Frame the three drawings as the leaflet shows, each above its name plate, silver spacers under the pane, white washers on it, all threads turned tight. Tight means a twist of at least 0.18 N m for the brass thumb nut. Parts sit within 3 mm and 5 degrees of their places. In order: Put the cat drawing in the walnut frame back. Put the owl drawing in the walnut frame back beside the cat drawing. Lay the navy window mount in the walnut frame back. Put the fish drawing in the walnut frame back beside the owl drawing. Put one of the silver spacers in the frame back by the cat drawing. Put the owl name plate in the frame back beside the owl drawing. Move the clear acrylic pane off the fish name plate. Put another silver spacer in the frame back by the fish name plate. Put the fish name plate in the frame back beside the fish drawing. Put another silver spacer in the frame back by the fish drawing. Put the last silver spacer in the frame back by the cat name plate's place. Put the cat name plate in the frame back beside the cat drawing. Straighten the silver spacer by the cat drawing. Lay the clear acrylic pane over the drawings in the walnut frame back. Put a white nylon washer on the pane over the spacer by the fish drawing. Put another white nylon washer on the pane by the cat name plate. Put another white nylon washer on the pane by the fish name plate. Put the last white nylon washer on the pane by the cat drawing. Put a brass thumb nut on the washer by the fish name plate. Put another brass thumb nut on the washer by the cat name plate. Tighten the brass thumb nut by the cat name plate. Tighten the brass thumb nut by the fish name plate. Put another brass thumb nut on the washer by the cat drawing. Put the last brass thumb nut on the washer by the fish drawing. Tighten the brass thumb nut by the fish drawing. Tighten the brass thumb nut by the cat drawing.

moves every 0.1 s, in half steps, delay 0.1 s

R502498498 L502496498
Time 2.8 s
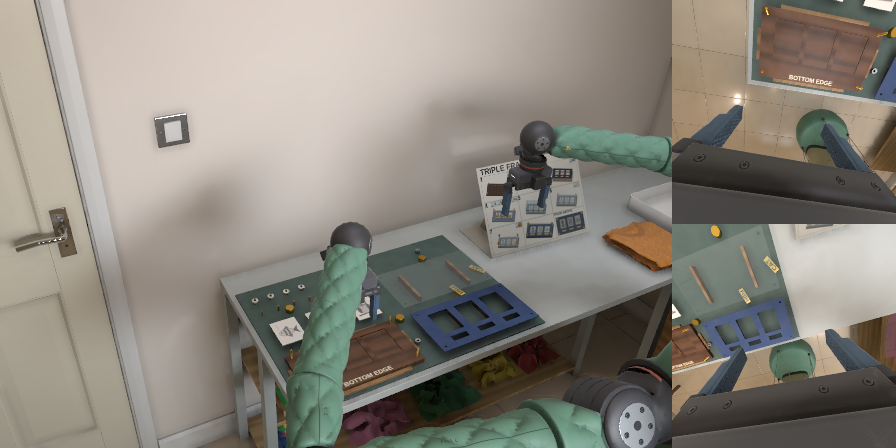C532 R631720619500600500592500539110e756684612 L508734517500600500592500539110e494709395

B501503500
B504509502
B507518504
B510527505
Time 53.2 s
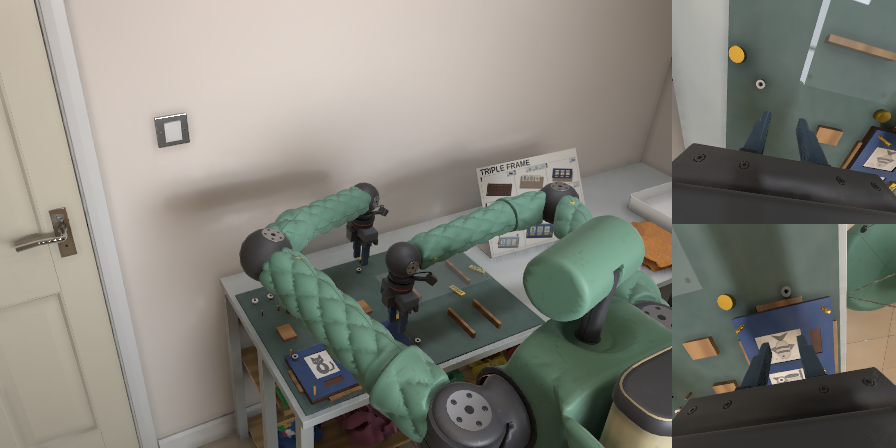C532 R544778566499600500546501411036e658712617 L521774634499600500546500411036e464692524

R575502589
R573500587e596502489 Le509516511
R575500587
R573500587
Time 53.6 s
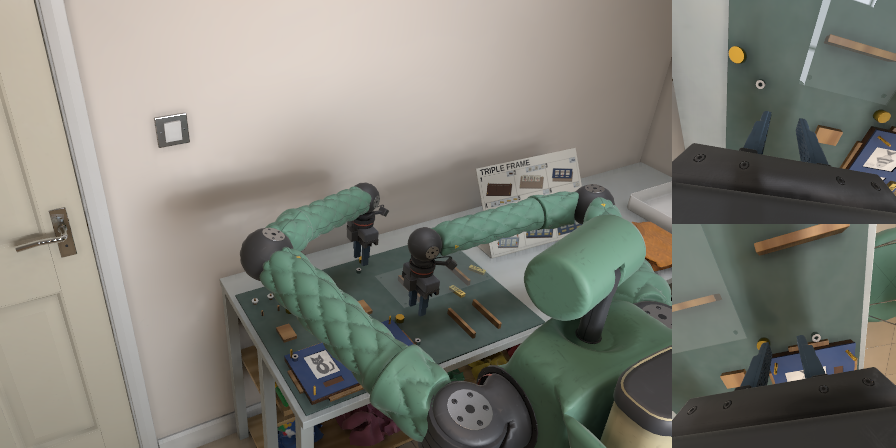C532 R560779585499600500546500411036e682713616 L521774634499600500546500411036e464693524

R573502587500502498500 L506500489
R573502587 L520508474
R573500585e569504479 L536514456
R575500589e568502477 L551520438
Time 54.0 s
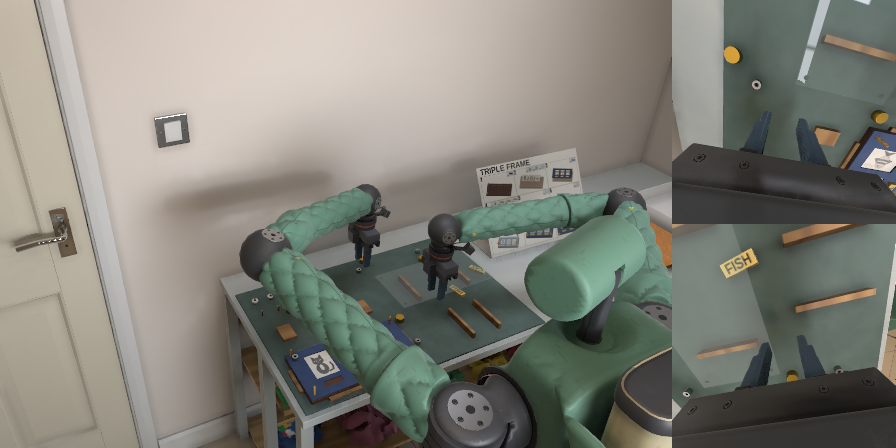C532 R576780603500600500545500411036e701714612 L523775632499600500546500411036e464693523

R575500587e564502476 L556522431500500498500e493514495
R573502585e556510477 L551524436e496512497
R575496591e549502478 L541512451
R573502587 L529512464
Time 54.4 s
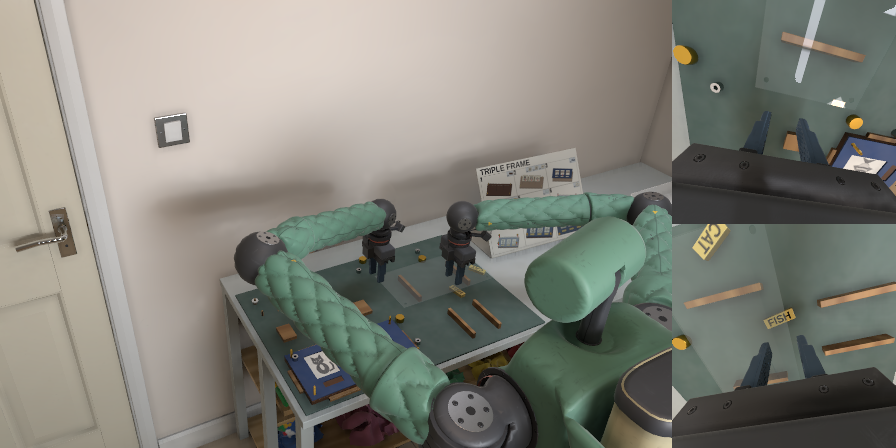C532 R592780622500600500545500411036e716713606 L534780620500600500546500411036e461692520

R573502589 L517506476
R573500587 L508500489
R572500582
R563500573e517502490
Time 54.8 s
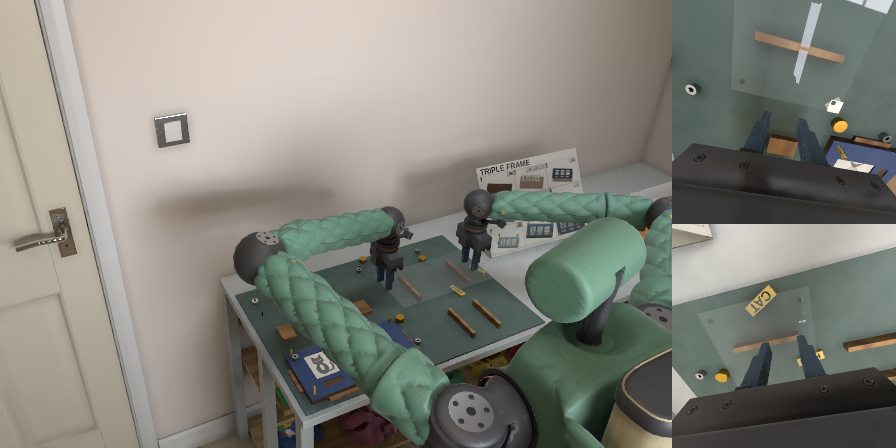C532 R607781641500600500545500411036e727715601 L538782615500600500546500411036e461693520

R552500562
R539498544
R523498525
hold
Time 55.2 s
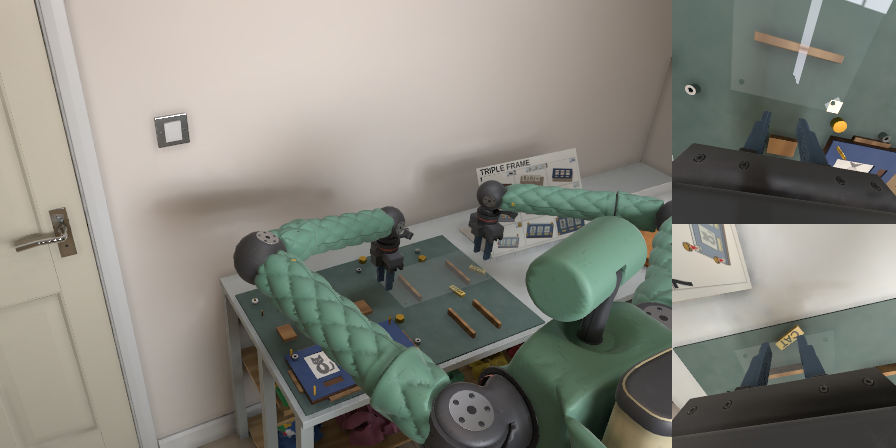C532 R618782654500600500545500411036e732715598 L538782615500600500546500411036e461693520

hold
hold
hold
hold
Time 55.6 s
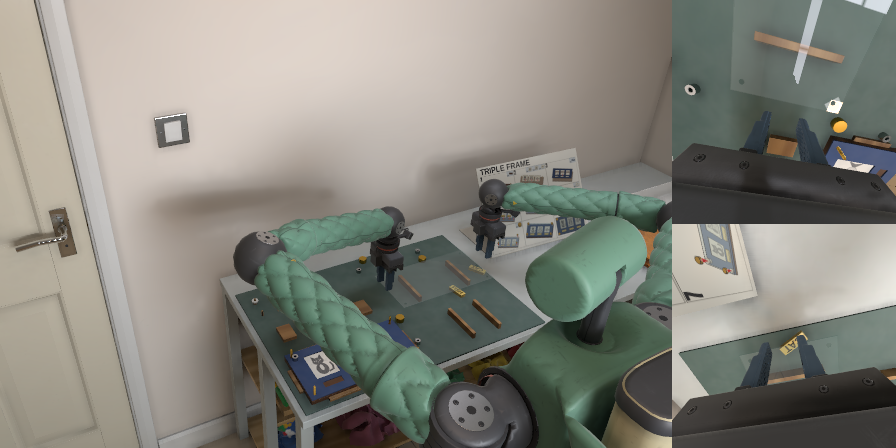C532 R620782656500600500545500411036e732715598 L538782615500600500546500411036e461693520

R497496496 L498496498
hold
hold
hold
R496516497 L499516496
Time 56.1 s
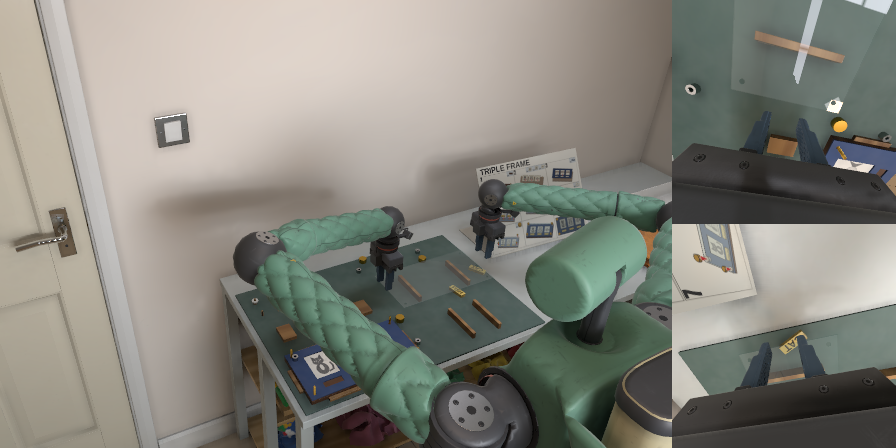C532 R619782656500600500545500411036e732715598 L538782615500600500546500411036e460693520

R494536497 L499536496
R495542495 L498544498
R496532497 L500536500
R495518495 L504518501
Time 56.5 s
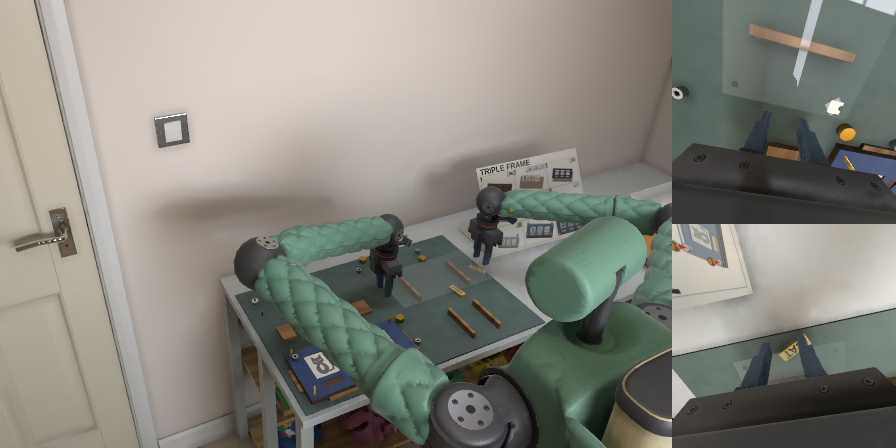C532 R619789656500600500545500411036e731717599 L538789615500600500546500411036e460697521

R491504493 L510504501e514512516
R487496490 L512496502e516506516
R487496490 L512496502e516506516
R491496493
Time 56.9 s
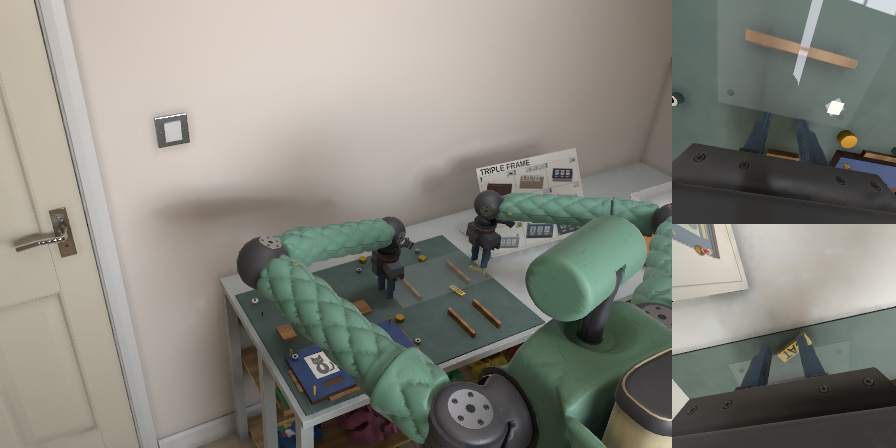C532 R617791655500600500545500411036e730718599 L539791615500600500546500411036e462697522

hold
L508498501502500498500
hold
hold
R491480493 L508480501
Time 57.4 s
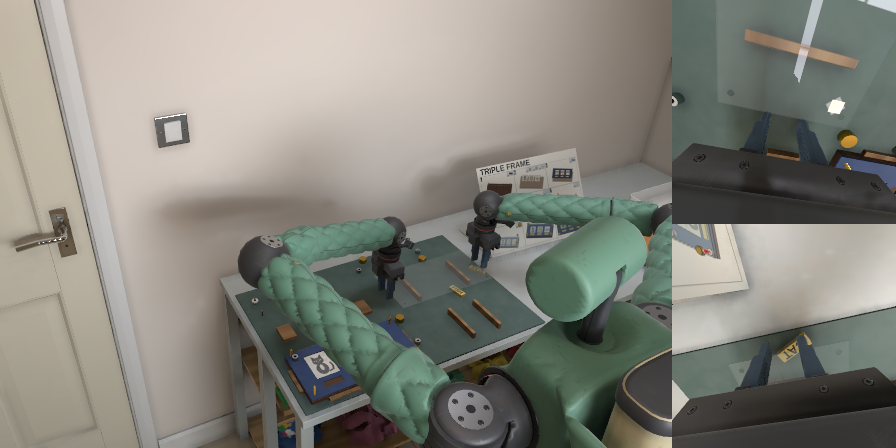C532 R617791655501600501545500411036e729718600 L539791615499600499545500411036e462697523

R493462489 L508464497
R500458474 L517458482
R510466455e519492491 L527466461
R523478433e533494480 L540478441e499490496
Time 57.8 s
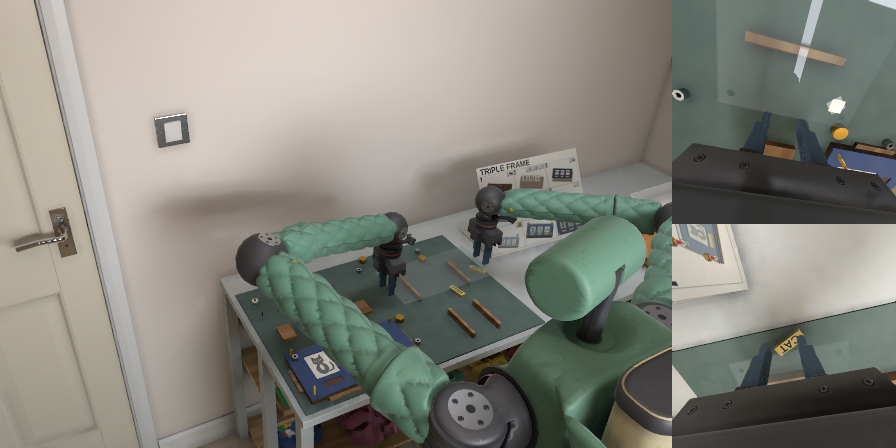C532 R618786652501600501545500411036e731716599 L540786613498600499545500411036e461695521

R531488417e544500472 L548488426e495494493
R534496410e547506468 L551494418e493502493
R534496410e547506466 L551496418e493500493
R534496410e547506464 L551496418e495502495
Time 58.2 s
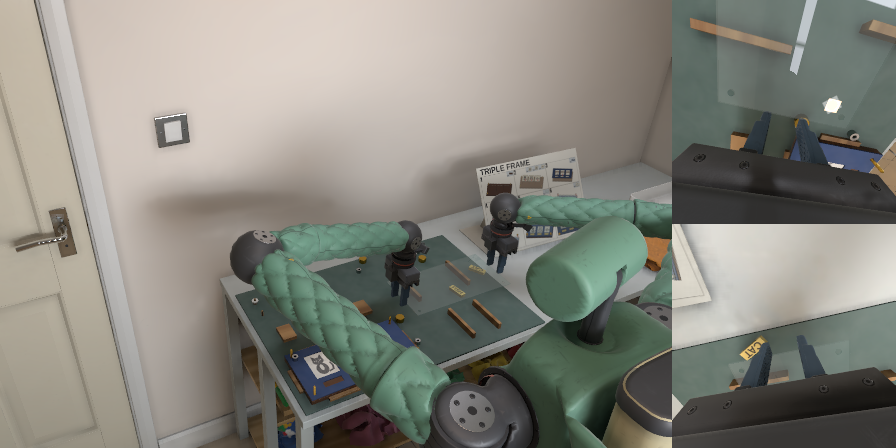C532 R626784637501600501545501411036e742715592 L549784597498600500545501411036e459691518

R534498410e548506462 L551496418e498498498
R535498408e548504460 L552496416
R532498412 L549496420
R527502423 L544500431
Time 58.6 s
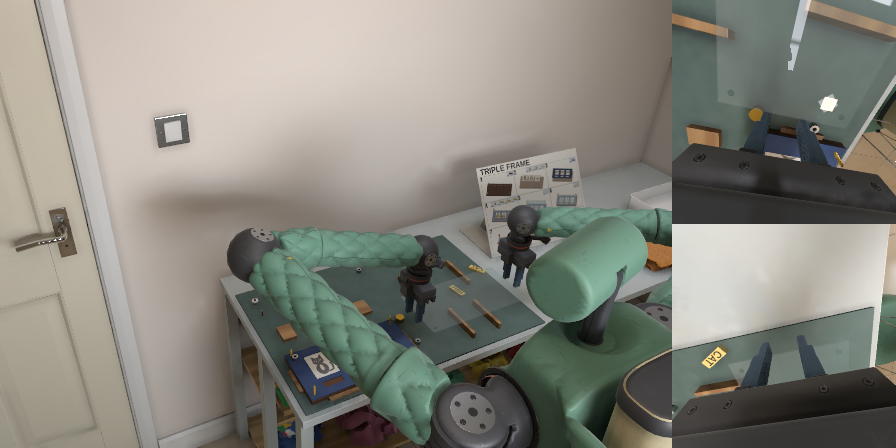C532 R635784620501600501545500411036e753716583 L557785580498600500545501411036e458688516

R518512440 L535510448
R507524463 L524522471
R499530480 L513528490
R491522491 L508522501e505518511
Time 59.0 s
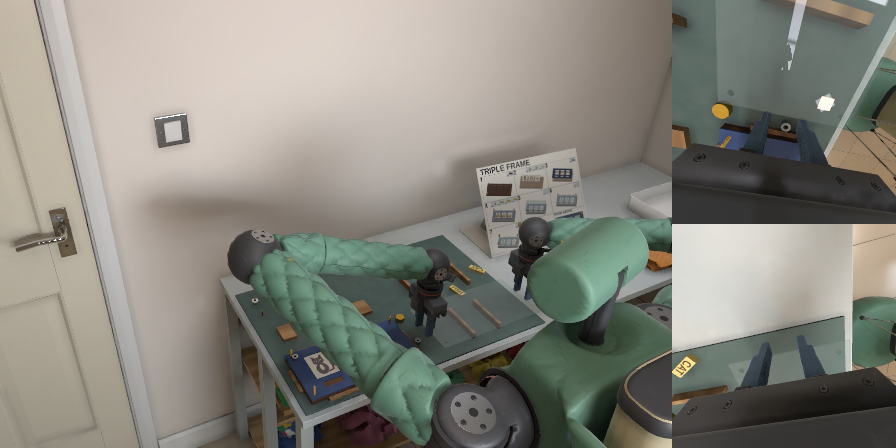C532 R640788611501600501545500411036e760717576 L562788571498600500545501411036e458689516

R491512493 L508514501
R491502493
R493500493
R497498496 L502500498
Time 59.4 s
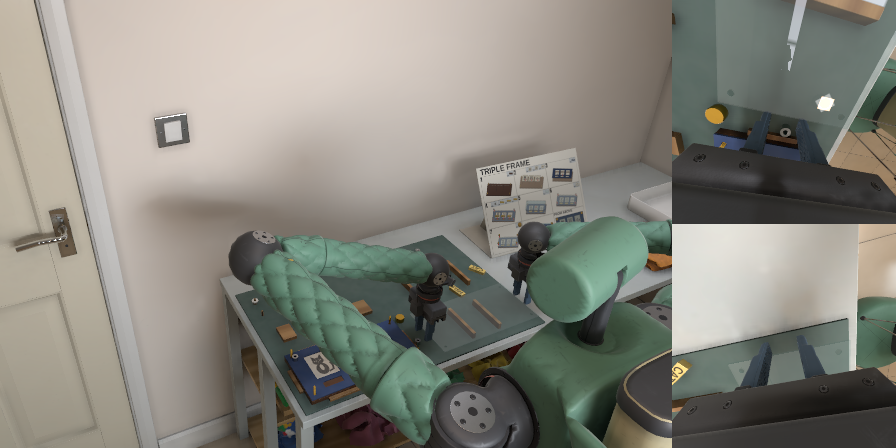C532 R640791611502600501545500411036e759718576 L562791571498600500545500411036e458690517

R502498498 L497500496
R508494501 L491496493
R510492503 L489492492
R506492501 L493492495
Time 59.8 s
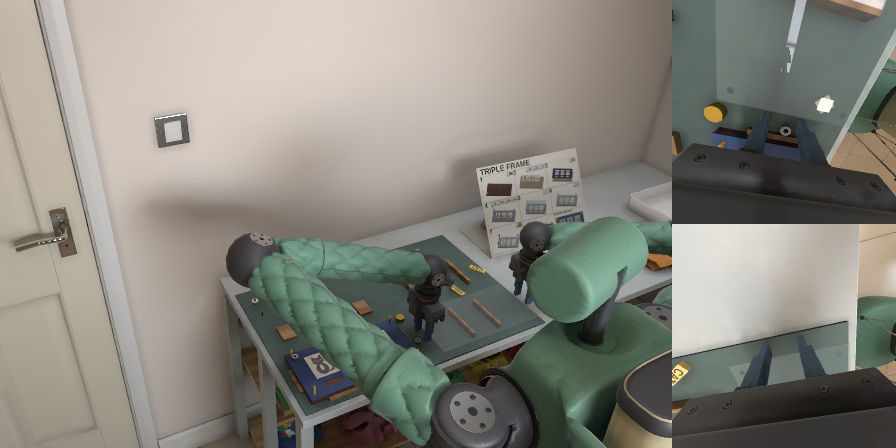C532 R641791611500600500545500411036e760718575 L561791570500600500545500411036e457691516

R502494500
hold
hold
R500472498 L500472498
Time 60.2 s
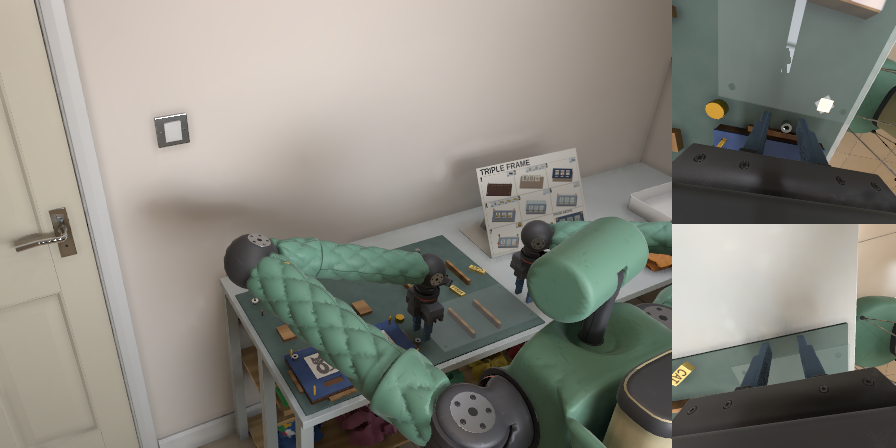C532 R642790611500600500545500411036e761718575 L561791570500600500545500411036e456691515

R498446498500502500495 L498448500500500500493
R484432500500512500500 L490430515500496500500
R465442503500526500500 L479436536500490500500e499476492
R433464515500552500500e442486559 L463458564500480500500e506484501
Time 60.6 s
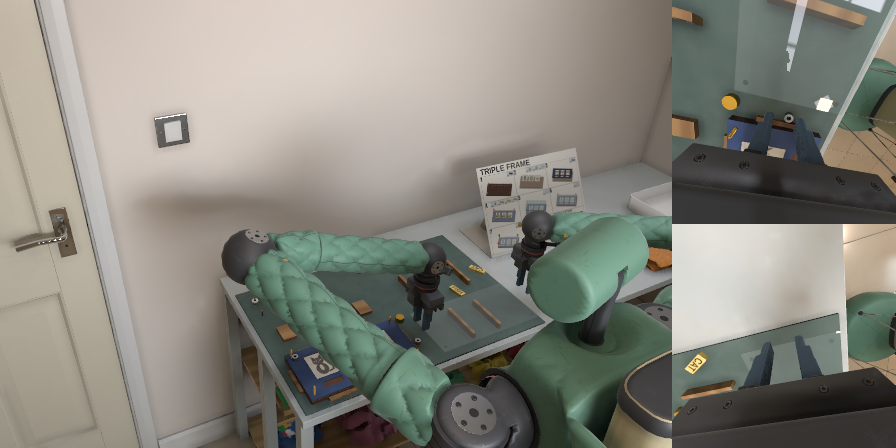C532 R640781612500600500540500408031e761716575 L560780572500600500547500412029e456687513

R408488522500578500500e417490576 L452486586500474500500e509504511
R394504524500590500500e402496584 L448502598500472500500e510518517
R392508524500592500500e399502579 L448504598500470500500e513522522
R394506522500592500500e398504571 L449502594502470500500e517518524
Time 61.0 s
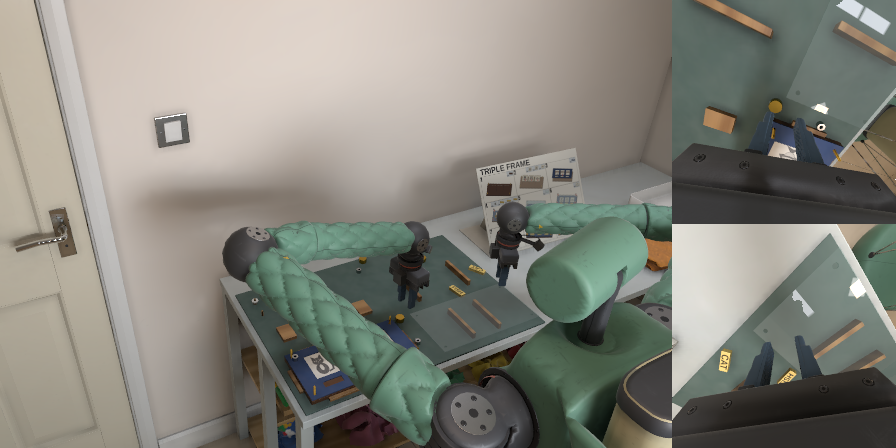C532 R621779617500600500486500401031e746714588 L550778591500600499562499422029e456686513

R398504521502588500500e401504563 L449502594502472500500e520522529
R413504518502576500500e410506552 L449502594502472500500e522526531
R427504514502562500500e424506540 L449502596502472500500e527528536
R444502511500548502500 L448502598502472500500e533528541
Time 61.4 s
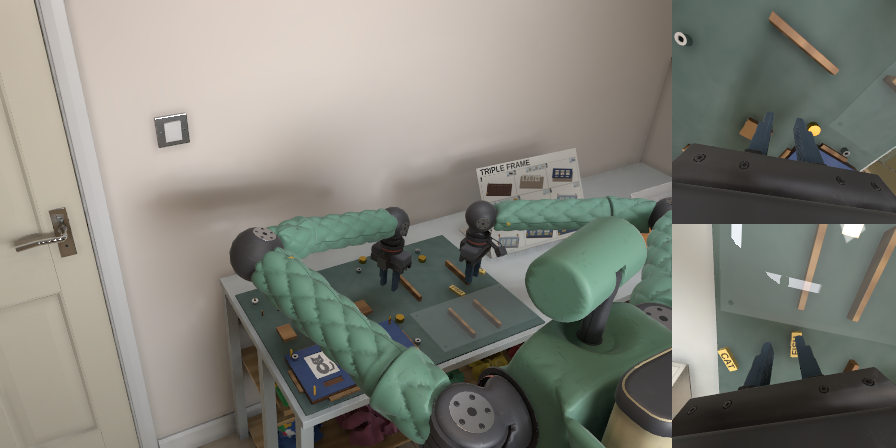C532 R601781621500600500434500425031e727714601 L539779611500600500577500436029e459688518

R463500507500532502500 L448504598502470500500e537530543
R482498502502516500500 L451504594502472500500e540534546
L451502592502472502500e544534546
L454500585502474502500e546534547
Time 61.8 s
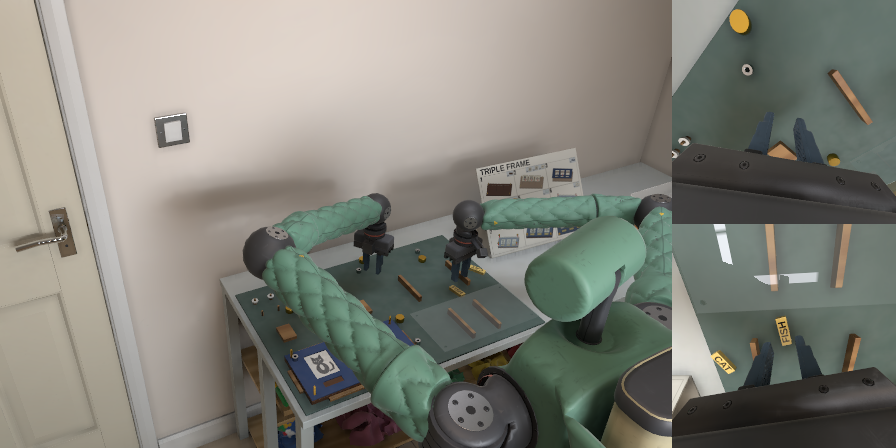C532 R595782623500600500420500440031e719714605 L529780632500600500589499454029e465692524

L460500573502478500500e544534544
L470502557502484500500e539534538
L477500539502488500500e532528531
L489498519
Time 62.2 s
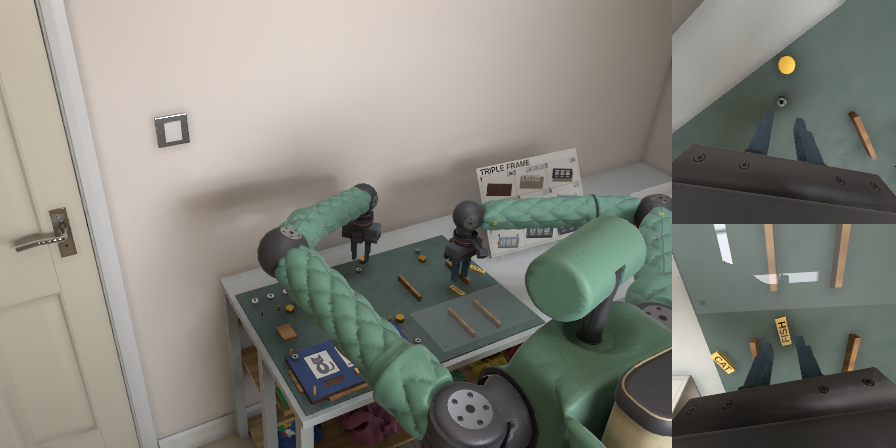C532 R594782623500600500420500440031e719714605 L521781646500600500594500467029e472696531

hold
hold
hold
hold
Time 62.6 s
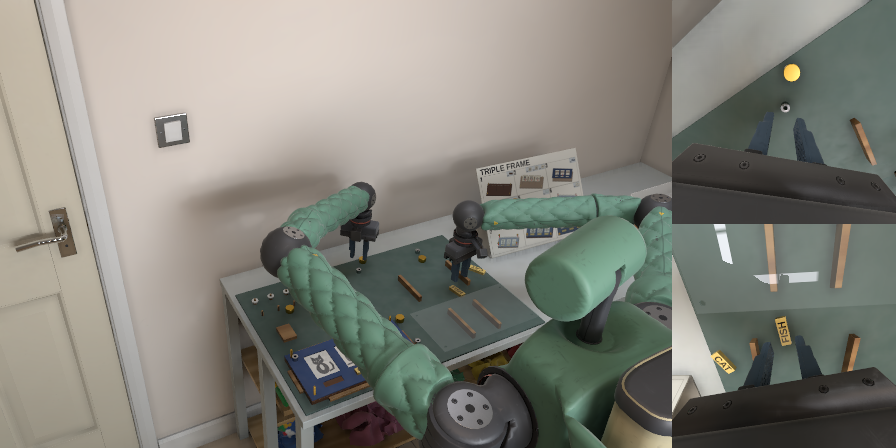C532 R595781623500600500420500440031e719714605 L520781648500600500595500468029e474697532

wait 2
R500516498 L501518496
R500534500 L503536496500498500500
R500546500 L502548498
R500542500 L502544500e518534517
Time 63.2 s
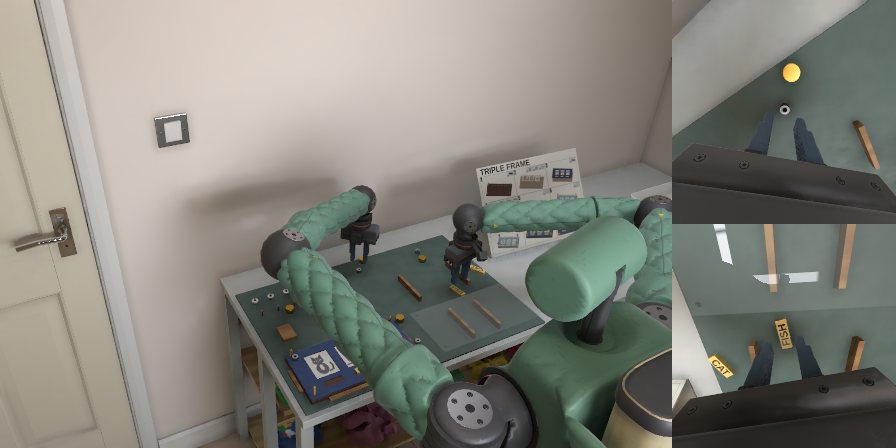C532 R595785623500600500420500440031e719716605 L521785648500600500595500469029e474700533

R499536496 L503538496
R498526498 L501526496
R500514498500500500500 L501514496
hold
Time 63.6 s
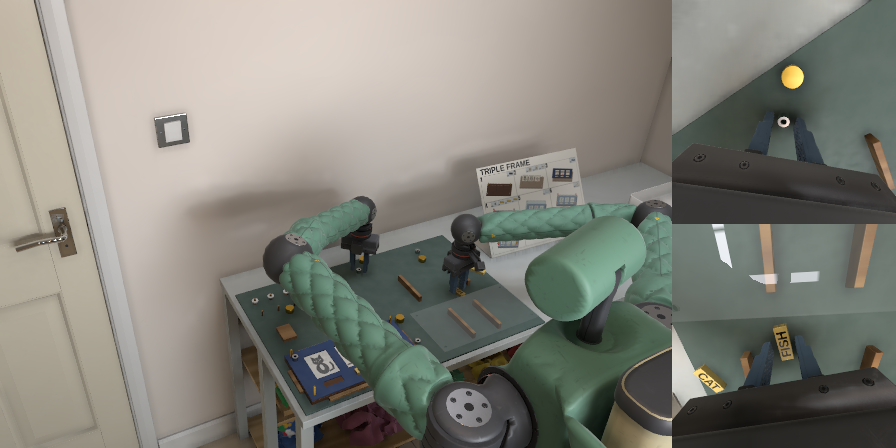C532 R595793623500600500420500440031e718719605 L521794648500600500595500469029e474704534

hold
R499496496500500500482 L498496498500500500482
hold
hold
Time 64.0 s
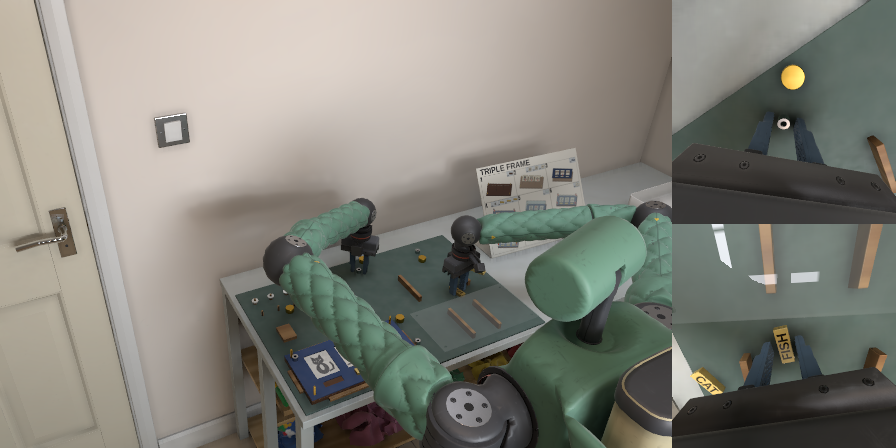C532 R595794623500600500420500440031e718720605 L521795648500600500595500469024e475704534

hold
L500496498500500500495
L500496498500500500495
R500496498500500500494
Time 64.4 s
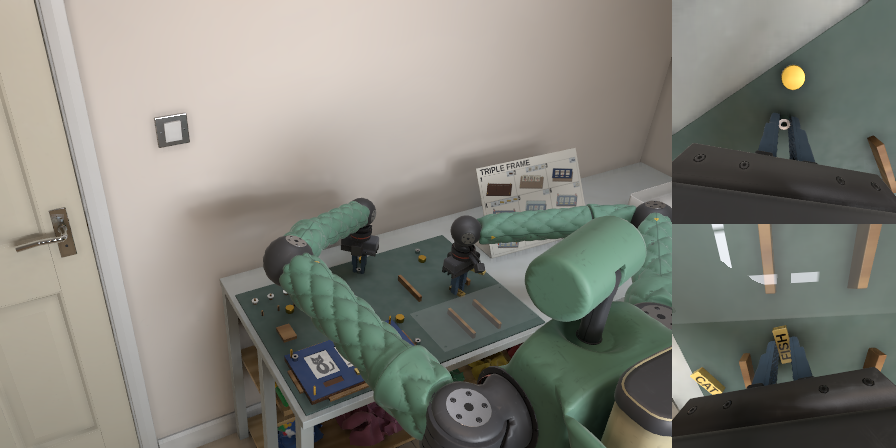C532 R595794623500600500420500440017e718720605 L521795648500600500595500469014e475704534

hold
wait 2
R498472498
R498448498
R495424493e493474505
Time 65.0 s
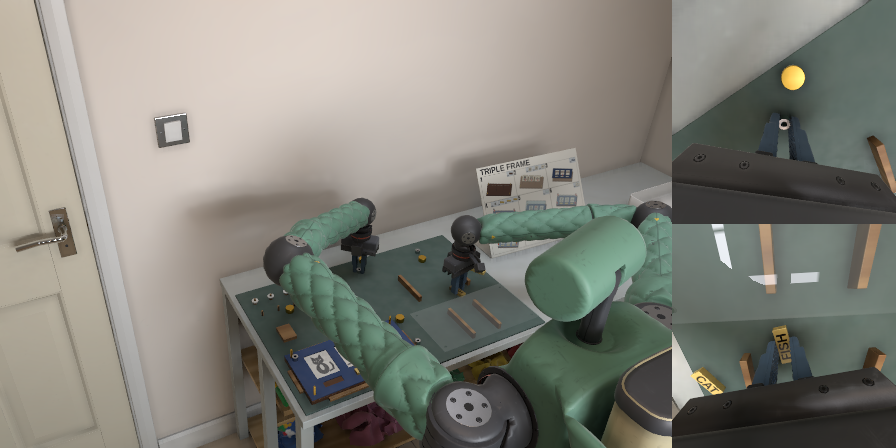C532 R595793623500600500420500440017e718719605 L521795648500600500595500469014e475704534

R488418482500498500500e485468506
R469438458500480500500
R451466431500462500500
R439492415500452498500
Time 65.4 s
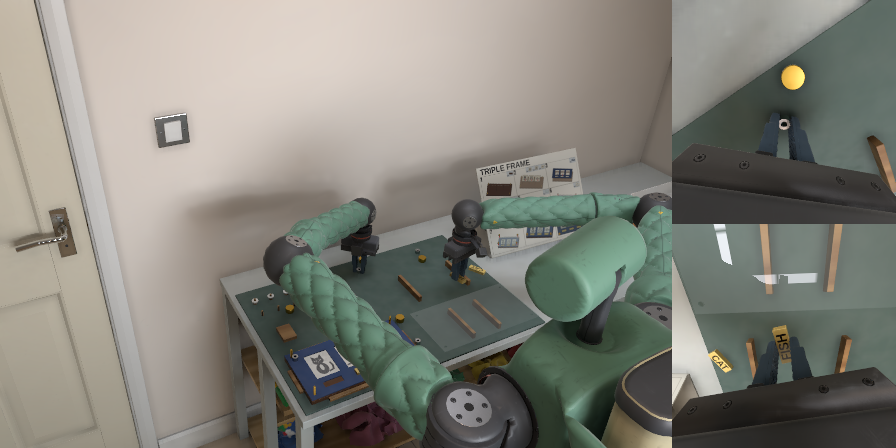C532 R592779619499600500423500436017e717713606 L521795648500600500595500469014e475704534

R435500411500452500500
R434504408500452500500e428506527
R436504409500452500500e418504525
R436504409500452500500e416508525
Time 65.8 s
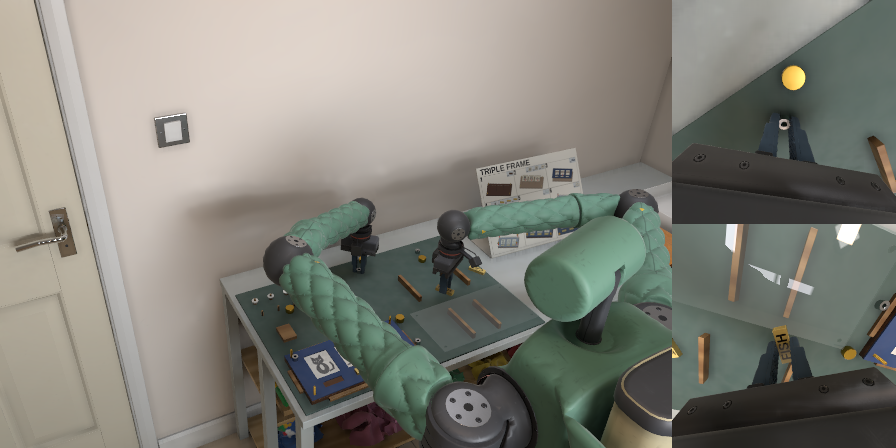C532 R579778602500600500450500414017e704713611 L521795648500600500595500469014e475704534

R436504409500454500500e416512521
R436506409500454500500e410510520
R435506411500452500500e405514517
R433502410498452500500e401506513 L498494498502500500504e513508512
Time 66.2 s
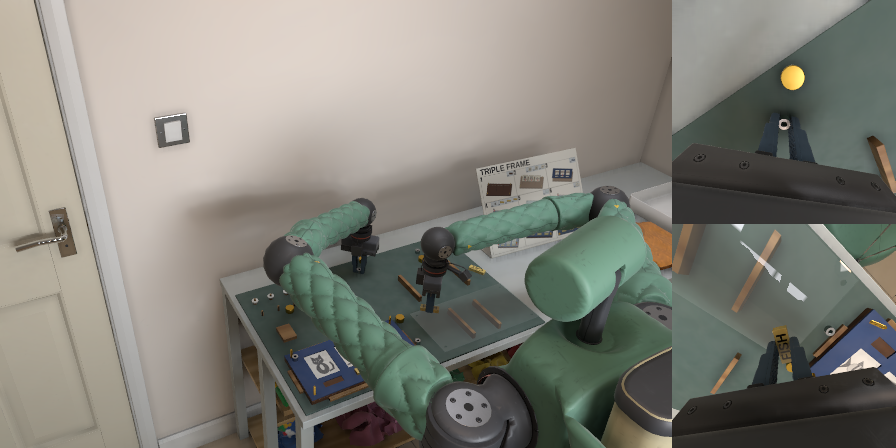C532 R566780583500600501482501402017e686714615 L521795648500600500595500469015e475704534

R436508407498452500500 Le509524509
R436504409500454500500
R437502413500454502500
R442504420500458502500 L502496498
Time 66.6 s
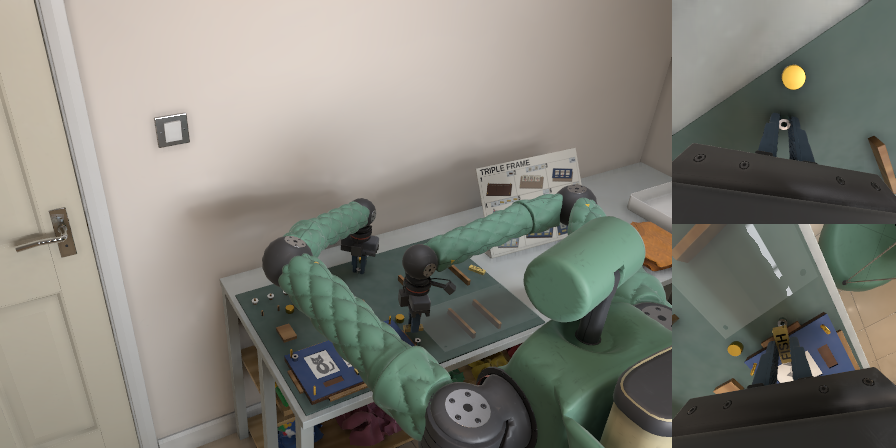C532 R552782564500600500516500401017e665714617 L521795648500600500595500469014e474704534

R449502429500464500500
R461500444500472500500
R473500462500480500500
R487500480
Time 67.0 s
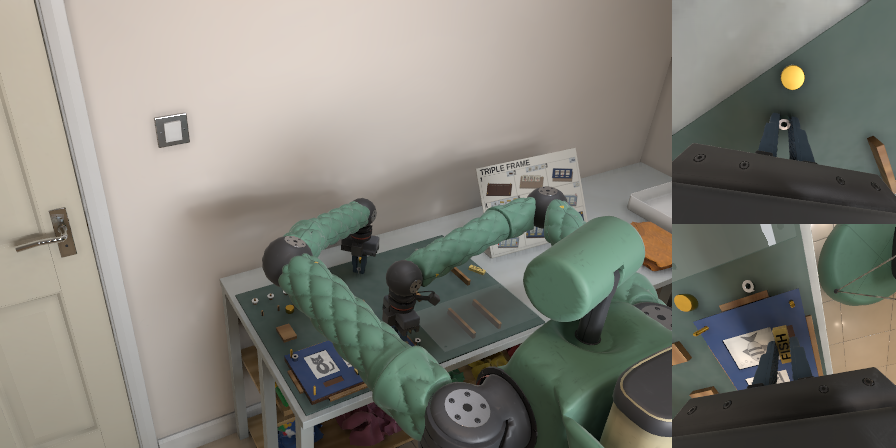C532 R542783550500600500542500409017e647715616 L521795648500600500595500469014e475704534

hold
hold
hold
hold
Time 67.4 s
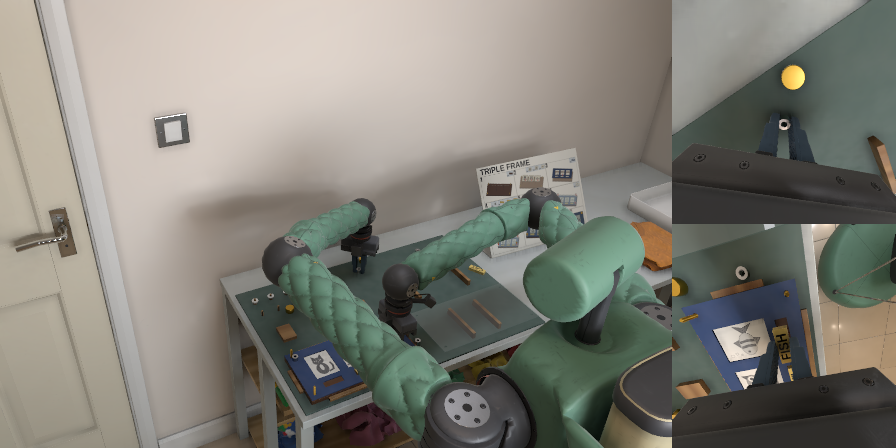C532 R540783548500600500545500411017e644716616 L521795648500600500595500469014e475704534

hold
R502498498
hold
R502498498
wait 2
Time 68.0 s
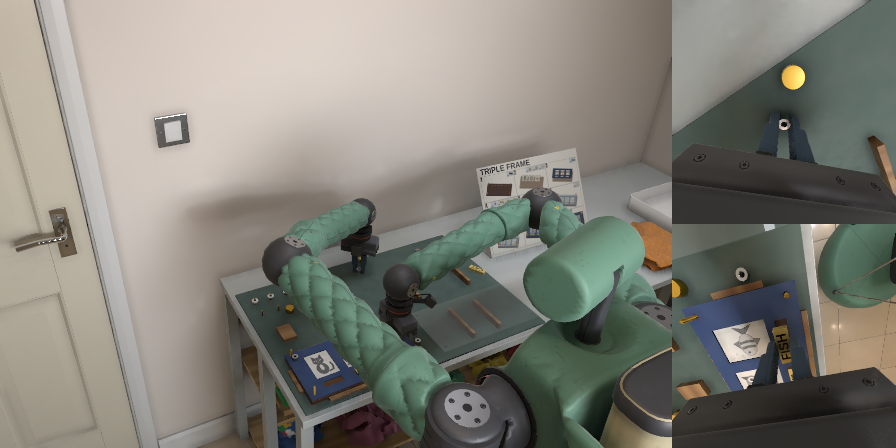C532 R540783548500600500545500411017e644716616 L521795648500600500595500469014e475704534

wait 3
R500508498510498501500e490496499
R500520498520498503500
R500522498524498503500
R500518498522500503500
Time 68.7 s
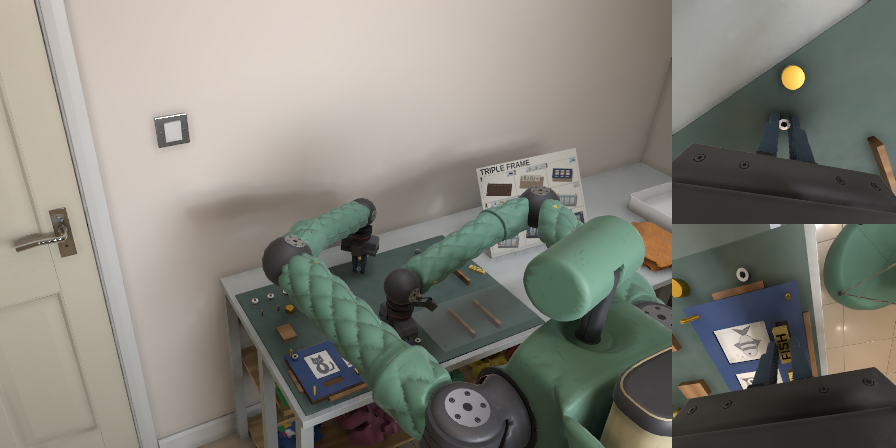C532 R540785548499600507546506411017e642714616 L521795648500600500595500469014e475704534

R502514498514500502500
R500514498
R501508496
R499500494
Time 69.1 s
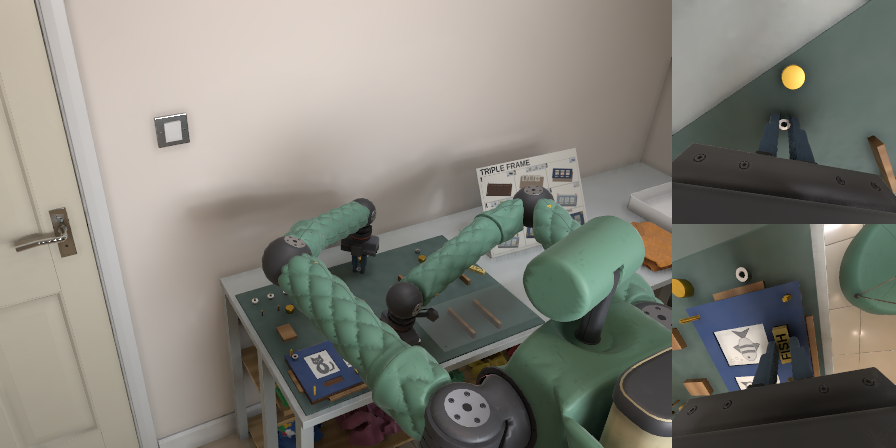C532 R540789548498599517546516413017e638714615 L521795648500600500595500469014e475704534

R499498496494500499500
R498498498488500498500
R500500500484500498500
R500500498482500498500
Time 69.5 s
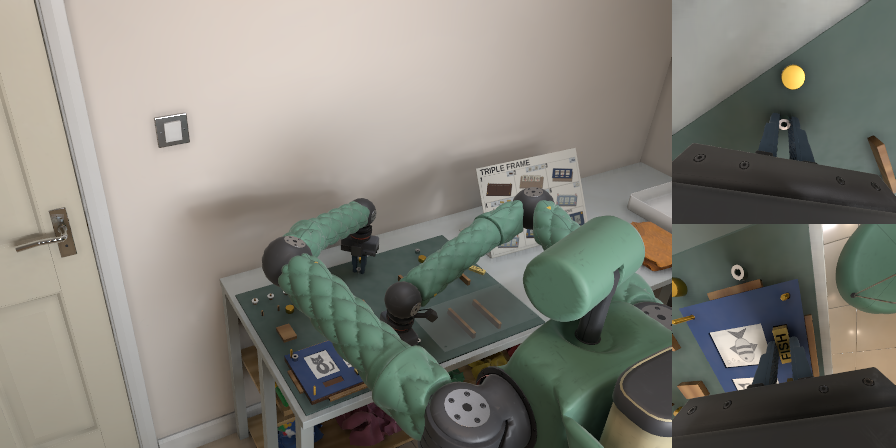C532 R540790547499599513546512412017e639716615 L521795648500600500595500469014e475704534

R502502498484500498500
R500500498486502500500
R500500500
R502500500498500500500
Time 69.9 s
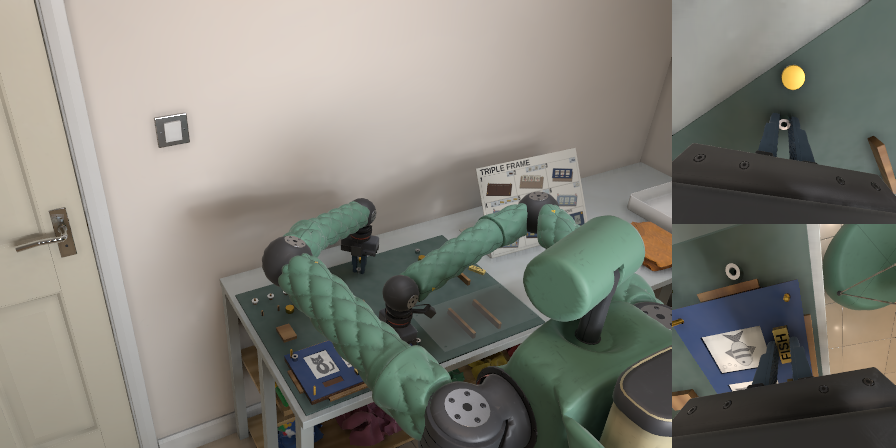C532 R540790548500600501546501411017e643719616 L521795648500600500595500469014e475704534

hold
R500498498
hold
hold
R500498498500500500510
